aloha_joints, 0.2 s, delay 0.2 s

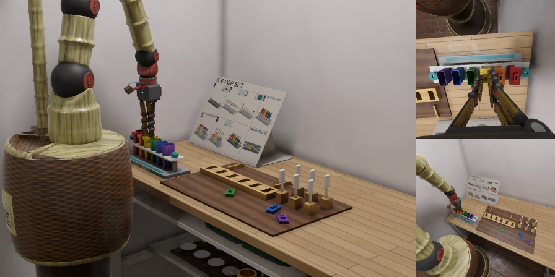R joints -39 15 21 120 -1 24 28, 370 272 129, 1 0 -100, -20 98 -1, 11. Torso joints 264. Base. Camera -406 -1923 767, 40 87 -28, 91 -42 0
[-0.681, 0.255, 0.373, 2.090, -0.022, 0.414, 0.496, 0.08, 0.264, 0.000, 0.000, 0.000]

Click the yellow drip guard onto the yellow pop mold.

[-0.680, 0.274, 0.386, 2.085, -0.023, 0.391, 0.496, 0.05, 0.264, 0.000, 0.000, 0.000]
